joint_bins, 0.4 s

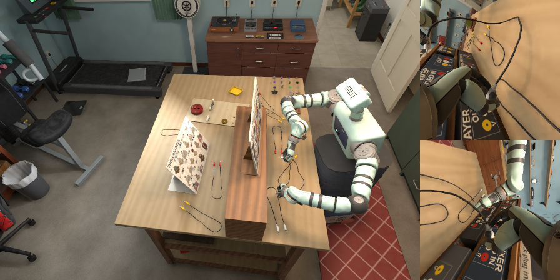R joints 102 26 -61 97 84 -83 29, 531 135 204, 47 -9 -88, 17 99 -2, 0, tips 15 32 90, 16 52 91, 5 38 52. L joints 70 79 -63 90 146 -66 -80, 577 287 62, 35 -8 -93, 22 98 0, 2, tips 15 -29 90, 15 -48 92, 5 -38 52. Torso joints 172. Base. Camera 941 991 1413, 1 -65 -76, -100 6 -6

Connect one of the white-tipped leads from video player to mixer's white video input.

120 110 124 94 115 145 107 0 128 128 128 128 128 128 128 128 128 134 104 126 99 124 120 128 0 128 128 128 128 128 128 128 128 128 128 128 128 128
